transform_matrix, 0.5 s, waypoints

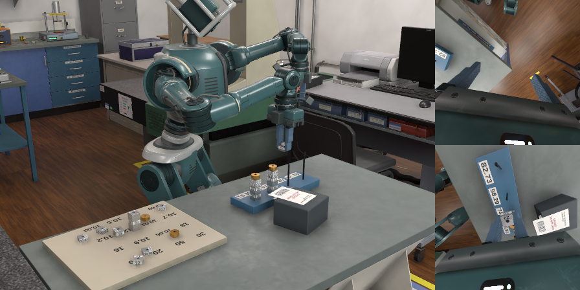R 447 -216 168, -1 0 -100, 90 -44 -1, 23. L 381 169 209, 0 0 -100, 0 100 0, 110. Base. Camera 879 -1665 678, -39 86 -32, 91 41 -1
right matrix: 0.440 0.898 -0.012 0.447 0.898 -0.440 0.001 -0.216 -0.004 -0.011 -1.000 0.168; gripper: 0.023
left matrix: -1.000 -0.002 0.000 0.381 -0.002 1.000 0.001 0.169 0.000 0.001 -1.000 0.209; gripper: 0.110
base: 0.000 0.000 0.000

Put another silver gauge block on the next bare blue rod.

right matrix: 0.416 0.909 -0.003 0.458 0.909 -0.416 0.002 -0.198 0.001 -0.003 -1.000 0.163; gripper: 0.018
left matrix: -1.000 -0.002 0.000 0.381 -0.002 1.000 0.000 0.169 0.000 0.000 -1.000 0.210
